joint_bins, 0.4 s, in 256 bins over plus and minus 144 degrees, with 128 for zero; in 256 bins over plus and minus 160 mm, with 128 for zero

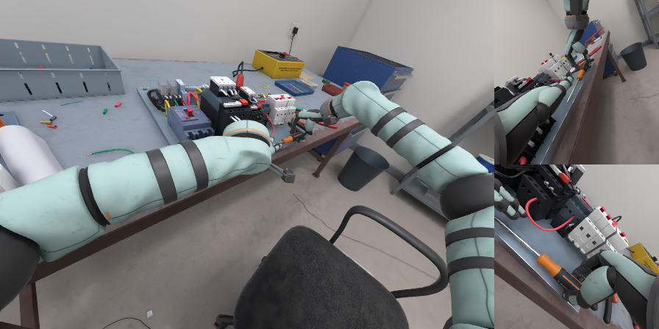R joints 93 92 -54 73 119 -70 13, 706 -472 28, 0 0 -100, 98 20 0, 16, tips 13 23 104, 17 51 106, 3 53 105. L joints 120 5 -67 61 64 -59 72, 622 -301 6, 10 -32 -94, -76 58 -28, 25, tips 47 -87 63, 22 -121 81, 3 -129 86. Torso joints 11. Base. Head -28 15. Camera 347 -46 314, 60 -45 -66, -41 -88 24

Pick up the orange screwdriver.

129 127 128 122 128 127 128 3 128 128 128 128 128 128 128 128 128 128 128 128 128 128 128 128 79 128 128 128 128 128 128 128 128 128 128 128 128 128 128 128
